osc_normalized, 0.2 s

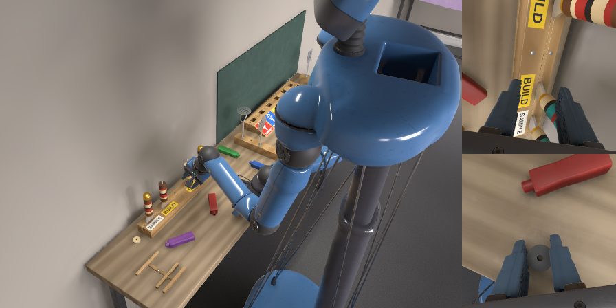R 330 -54 36, 47 18 -87, 36 -93 0, 27. L 524 -35 137, 45 -18 -87, 86 -17 48, 42. Base. Camera -54 1046 1296, 27 -72 -64, -93 -38 3

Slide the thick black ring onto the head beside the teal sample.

[0.131, -0.035, 0.198, 0.024, -0.038, -0.092, 1.00, -0.015, 0.074, -0.057, -0.262, 0.135, 0.500, 0.11, 0.000, 0.000, 0.000]
